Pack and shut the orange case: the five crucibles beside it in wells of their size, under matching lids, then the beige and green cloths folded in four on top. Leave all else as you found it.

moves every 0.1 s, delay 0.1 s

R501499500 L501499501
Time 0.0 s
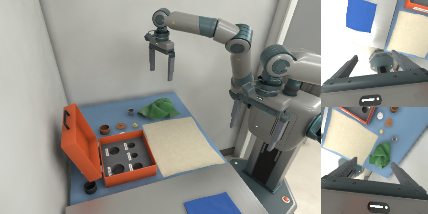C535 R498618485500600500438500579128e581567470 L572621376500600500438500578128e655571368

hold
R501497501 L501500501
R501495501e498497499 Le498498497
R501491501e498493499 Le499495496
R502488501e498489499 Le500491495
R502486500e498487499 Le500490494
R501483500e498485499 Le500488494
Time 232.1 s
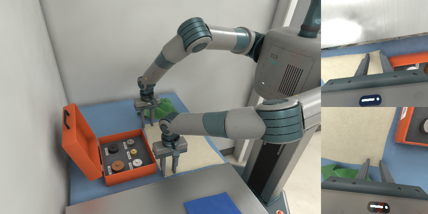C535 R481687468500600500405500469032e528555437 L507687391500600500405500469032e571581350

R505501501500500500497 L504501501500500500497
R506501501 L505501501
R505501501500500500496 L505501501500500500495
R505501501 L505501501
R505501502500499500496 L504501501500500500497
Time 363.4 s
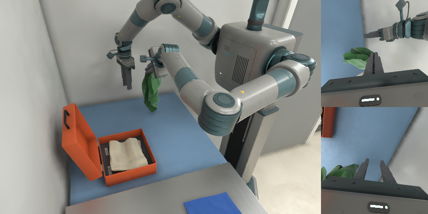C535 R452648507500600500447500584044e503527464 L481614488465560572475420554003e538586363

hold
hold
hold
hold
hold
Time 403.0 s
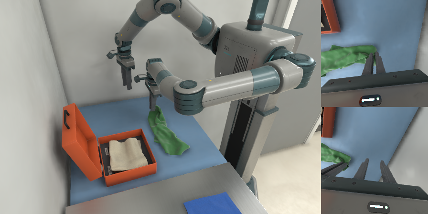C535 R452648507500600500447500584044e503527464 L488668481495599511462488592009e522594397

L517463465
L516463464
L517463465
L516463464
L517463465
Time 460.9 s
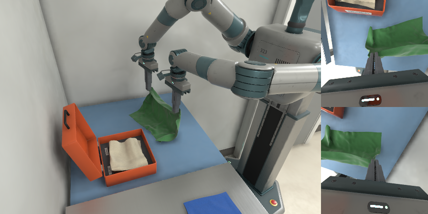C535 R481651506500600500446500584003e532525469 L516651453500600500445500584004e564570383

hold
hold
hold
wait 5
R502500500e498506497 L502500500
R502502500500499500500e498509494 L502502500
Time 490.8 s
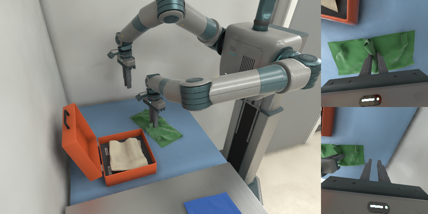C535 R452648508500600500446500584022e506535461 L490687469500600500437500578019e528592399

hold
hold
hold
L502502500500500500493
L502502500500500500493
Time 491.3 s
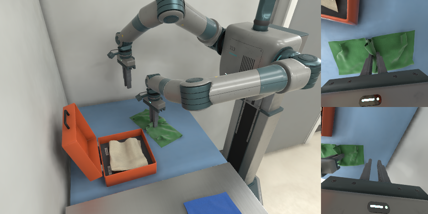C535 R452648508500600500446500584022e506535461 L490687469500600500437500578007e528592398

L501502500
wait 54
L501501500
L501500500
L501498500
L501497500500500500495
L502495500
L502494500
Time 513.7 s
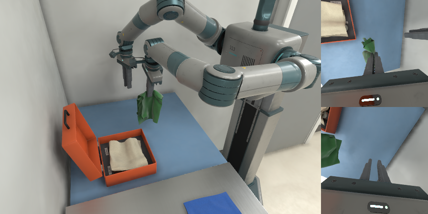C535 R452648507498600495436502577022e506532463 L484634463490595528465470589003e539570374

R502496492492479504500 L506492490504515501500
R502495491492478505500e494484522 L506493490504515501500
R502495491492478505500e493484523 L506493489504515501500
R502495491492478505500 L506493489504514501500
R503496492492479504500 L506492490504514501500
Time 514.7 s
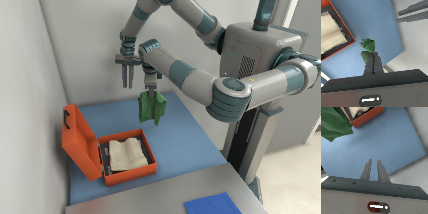C535 R453645500496596472404504529022e502521478 L488629455501592539501461592003e543577365

R504495488491479503500e490510502 L507496489503516500500
R506496485490480501500e489511503 L506497490503516499500
R507497482489480499500e488514501 L507497489503516499500
R508498478488481497500e487518498 L506497490503517499500
R509498475488481496500e486524494 L507497489502517499500
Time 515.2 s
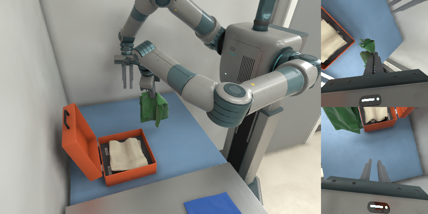C535 R454644495502592461400502501022e499524479 L490628451510590542520457588003e544580364

R510498472487482495500e486528491 L507498489502517499500
R510498472487482494500e486530490 L507498489502516499500
R510498472487482494500e486531491 L507498489503516499500
R510498472487481494500e486528495 L507497489503517499500
R511498472487481494500e486528495 L507497489503516499500
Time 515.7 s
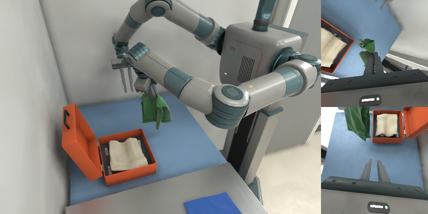C535 R457644485519584449403507476022e494533476 L491627447521588542538453580003e543582366

R511498473487481494500e487529495 L506497490502515499500
R511498473487482494500e487527497 L505498492502512499500
R510498474487482494500e487524501 L504498494501509500500
R510497474486482494500 L504499496501506500500
R510497474486482494500
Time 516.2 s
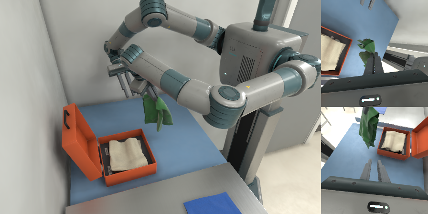C535 R461643474539572443413508451022e490542474 L493627443530587540551450570003e542583367

R510497475487482494500
R510497475487482494500
R510497476488482494500
R509497478488484494500
R508497482490487495500
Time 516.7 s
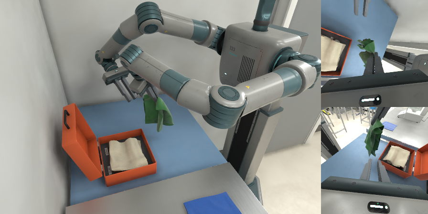C535 R464643465559558444429504430022e486549476 L493627442531587540553450568003e541583367

R506498487493490497500
R504498492
R503499496498497499500
hold
hold
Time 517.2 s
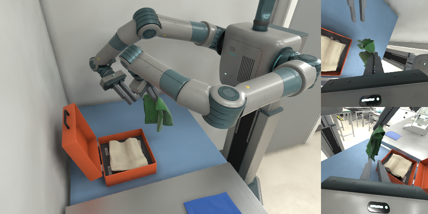C535 R466642459568551447439500421022e484554476 L493627442531587540553450568003e541583367

hold
hold
R503499498
R504500496
R506501492
R508503489
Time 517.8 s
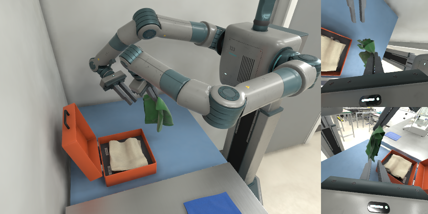C535 R466642459569550447439500421022e484555476 L493627442531587540553450568003e541583367

R510504486
R512504484
R512504482
R512504482
R512504482
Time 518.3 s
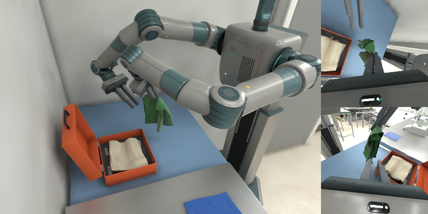C535 R469644454569550447439500421022e486555472 L493627442531587540553450568003e541583367

R512504483500500500503
R511504483
R511504484
R509503487
R507502491
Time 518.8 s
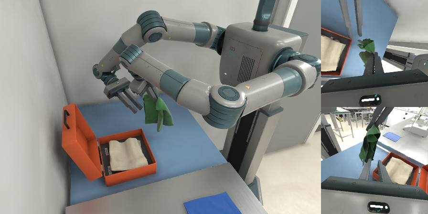C535 R473646447569550447439501421025e489555468 L494627442531587540553450568003e541583367

hold
R503500497
hold
hold
hold
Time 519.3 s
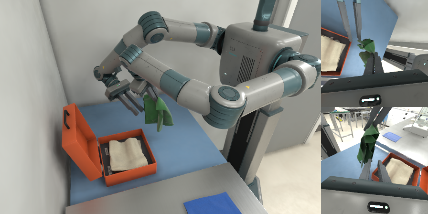C535 R474647444569550447439500421025e490556466 L494627442531587540553450568003e541583367

hold
R501500500
R500501498
R499502496
R499503495
R500502494
R502502495
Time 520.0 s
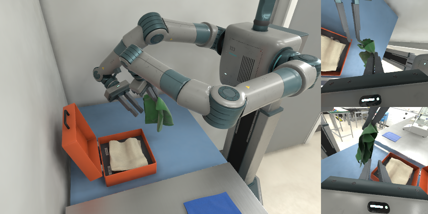C535 R474648443569550447439500421025e490557466 L494627442531587540553450568003e541583367

R504501495
R506501495
R507500495
R508500496
R507499499
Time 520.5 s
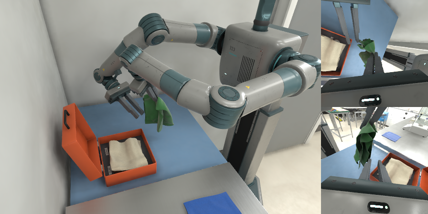C535 R475648441569550447439500421025e491557465 L494627442531587540553450568003e541583367

R507499502
R506499504
R506499505
R506499505
R506499505
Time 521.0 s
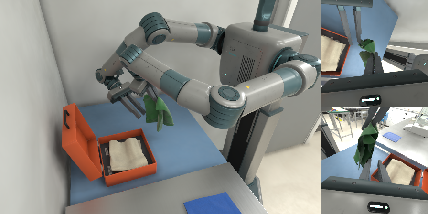C535 R477649442569550447439500421025e492556464 L494627442531587540553450568003e541583367

R506499504
R507499503
R507499501
R507499499
R507499497
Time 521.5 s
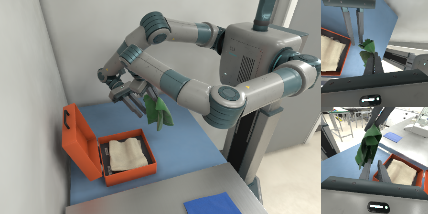C535 R479649443569550447439500421025e493555463 L494627442531587540553450568003e541583367

R507499496
R507499496
R506499497
hold
hold
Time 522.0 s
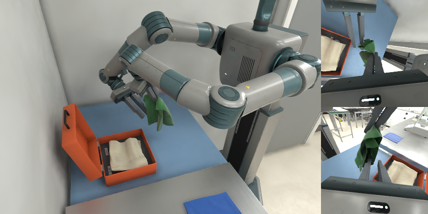C535 R481649441569550447439500421025e494555462 L494627442531587540553450568003e541583367

hold
R501499500
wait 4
R501499501
hold
hold
R499499502
R498499502
R496499504
R494499505
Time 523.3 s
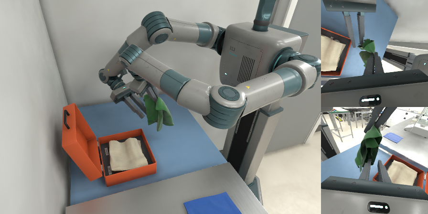C535 R481648441569550447439500421025e494555462 L494627442531587540553450568003e541583367

R493499506
R492499506
R493499504500498501500
R493499503500496501500
R494499501500492500500
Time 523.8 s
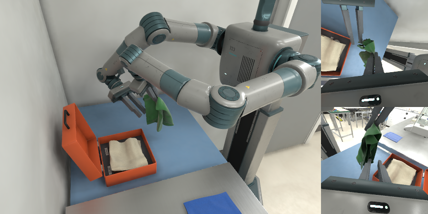C535 R478649443569550448440500420025e492556464 L494627442531587540553450568003e541583367

R495500499500489500500
R495500498500487500500
R496501498500486500500
R496500498500486500500
R496500498500486500500
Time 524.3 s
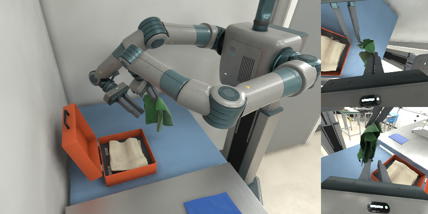C535 R475649443576550459452500412025e490560464 L493627442531587540553450568003e541583367

R496500498500486500500
R495500498500486500500
R496500498500488500500
R497499498499491500500
hold
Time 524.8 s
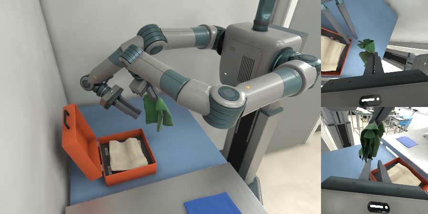C535 R473649442583550474469501405025e489567464 L494627442531587540553450568003e541583367

R501499500499497500500
hold
hold
hold
hold
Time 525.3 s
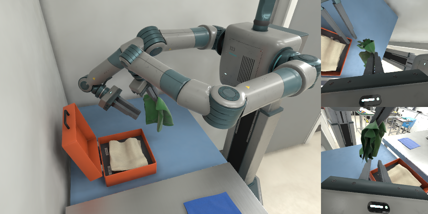C535 R473649442584550476473500404025e488569464 L494627442531587540553450568003e541583367

hold
R502499500
R504499500
R506499500
R508500500
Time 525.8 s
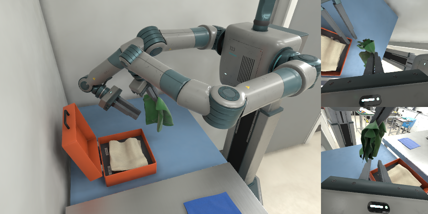C535 R473649442584550476473500404025e489569464 L494627442531587540553450568003e541583367

R509500500
R509500500
R509499499
R509500499
R509500499
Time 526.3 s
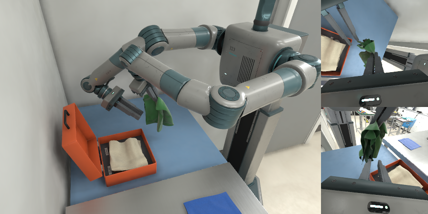C535 R476649441584550476473500404025e490568462 L494627442531587540553450568003e541583367

R509500499
R508500499
R508500499
R508500498
R508500498
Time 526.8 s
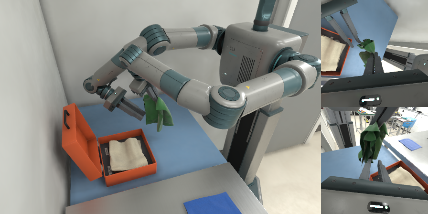C535 R478650441584550476473500404025e492566460 L494627442531587540553450568003e541583367

R508500498
R508499498
R508499498
R508499498
R508500498
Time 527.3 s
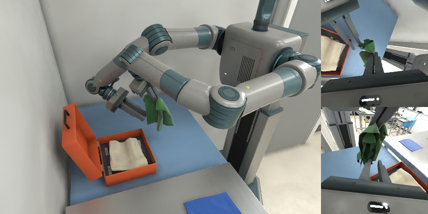C535 R481650440584550476473500404025e494566459 L494627442531587540553450568003e541583367

R508500498
R507500498
R506499499
hold
R503499500
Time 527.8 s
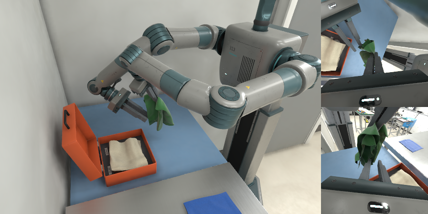C535 R483650439584550476473500404025e495565457 L494627442531587540553450568003e541583367

hold
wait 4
R500499501
R499499500
R497500500
R496500499
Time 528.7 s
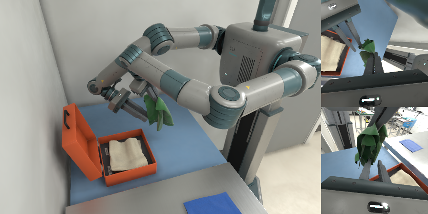C535 R483650439584550476473500404025e495565457 L494627442531587540553450568003e541583367

R496500499
R496499499
R497499498
R498499497
R499500497
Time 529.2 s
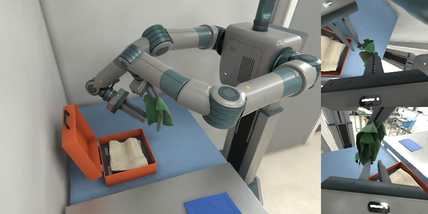C535 R481651438584550476473500404025e494566458 L494627442531587540553450568003e541583367

R500500497
R501500497
R502500497
R504499498
R506499499
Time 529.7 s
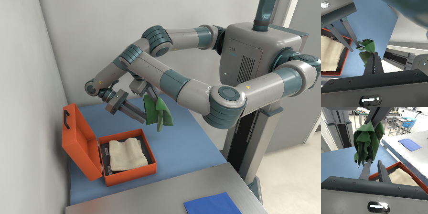C535 R481651437584550476473500404025e494567458 L494627442531587540553450568003e541583367

R507499500
R507499500
R507499500
R507499499
R507499500
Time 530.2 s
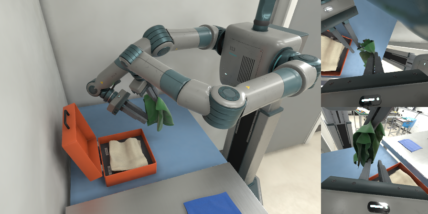C535 R483651436584550476473500404025e495566457 L494627442531587540553450568003e541583367

R506499500
hold
hold
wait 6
R502499502
R502499503
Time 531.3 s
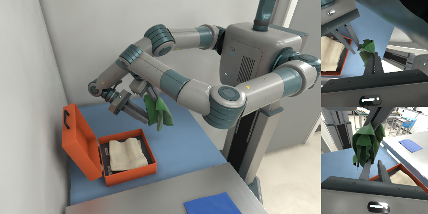C535 R484651436584550476473500404025e497565456 L494627442531587540553450568003e541583367

R502498504
R502498505
R503498506
R503498507
R503498507
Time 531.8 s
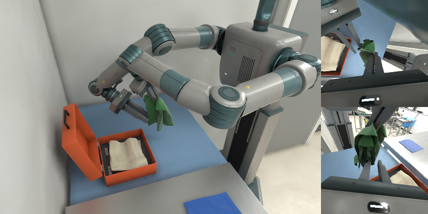C535 R485651438583550476473500404025e497565456 L494627442531587540553450568003e541583367

R503498507
R503498507
R503498507
R503498507
hold
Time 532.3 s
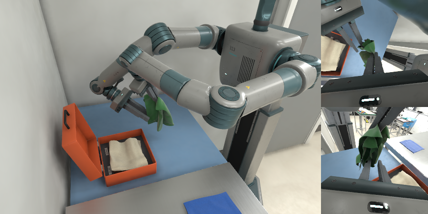C535 R486650440584550476473500404025e497564456 L494627442531587540553450568003e541583367

R502499504
hold
hold
hold
hold
R501499501500500500496
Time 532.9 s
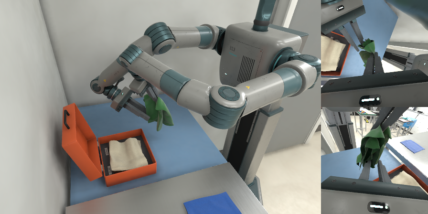C535 R486650441584550476473500404025e497563456 L494627442531587540553450568003e541583367

R502498501500500500491
R502498502
R502498503500500500494
R502499503
R502499503500500501497
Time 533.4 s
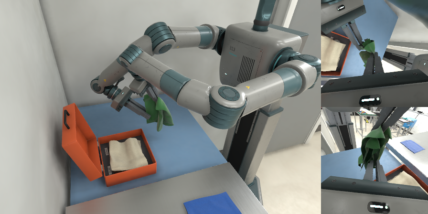C535 R486650442584550476473500404009e497563456 L494627442531587540553450568003e541583367

R502499503
R502498503500500500506
R502498503500500500500
R502499502
hold
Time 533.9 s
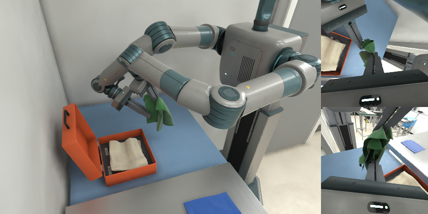C535 R486650443583550476473500404004e497562456 L494627442531587540553450568003e541583367

R502499501500500500497
hold
R501499501500500500506
hold
hold
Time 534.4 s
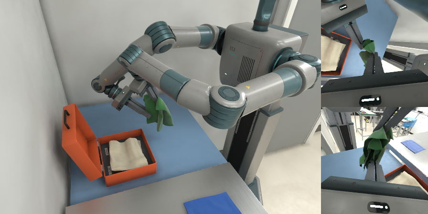C535 R487650443583550476473500404006e497562456 L494627442531587540553450568003e541583367

R501499500500500500497
R502500500
R502501500500500500506
R502503500
R502505500500500500497
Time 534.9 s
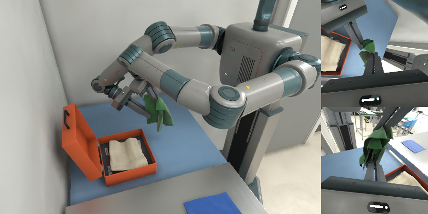C535 R487650443583550476473500404006e497563456 L494627442531587540553450568003e541583367

R501507500
R501507500500500500506
R501508500
R502508500
R502508501
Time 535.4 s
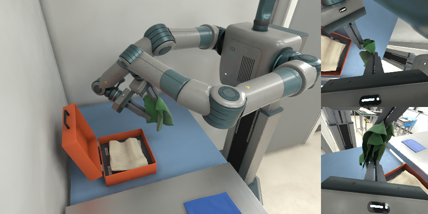C535 R487653442584550477473500404006e497565456 L494627442531587540553450568003e541583367

R502507501
R502507500
R501508500
R501508500
R501508500
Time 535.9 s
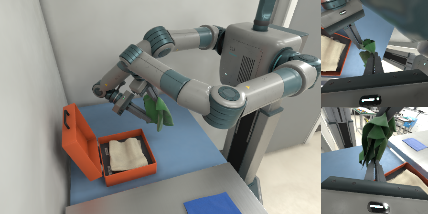C535 R487656442584550476473500404006e496567456 L494627442531587540553450568003e541583367

R502508501
R502509500e495508504
R502509500
R501509500
R501509500
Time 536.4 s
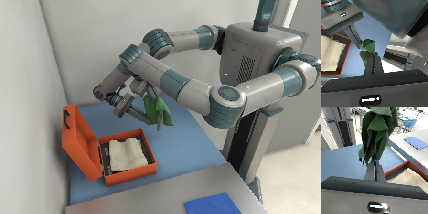C535 R487660442584550476473500404006e495569456 L494627442531587540553450568003e541583367

R501508500
R502508500
R502508500
R502509500
R501508500
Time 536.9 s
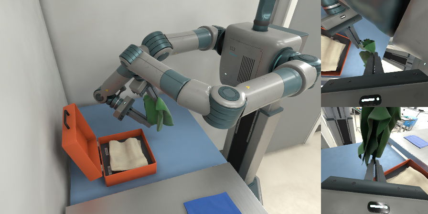C535 R487664442584550476473500404006e494572457 L494627442531587540553450568003e541583367

R501506501
hold
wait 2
R501500500
hold
hold
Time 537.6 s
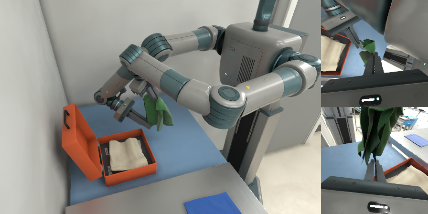C535 R487666442584550476473500404006e494574457 L494627442531587540553450568003e541583367

R501500501500500501503
R501500501500500501506
R500501501
R499502501500500500500
R496502502
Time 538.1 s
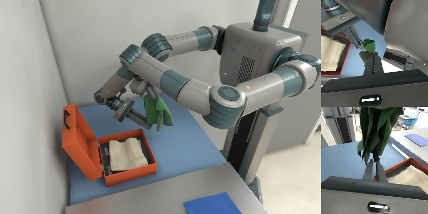C535 R487666442583550476473500404012e494574457 L494627442531587540553450568003e541583367

R494501503
R491499504
R488497504500500500503
R486495505500500500503
R485494505
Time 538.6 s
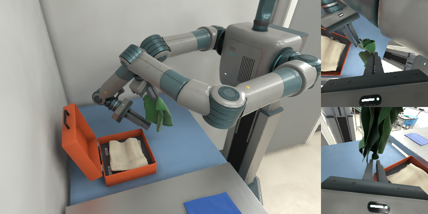C535 R484667443583550477473500404015e492576459 L494627442531587540553450568003e541583367

R485491506
R485488507500500500504
R485483508
R485481508
R485479508
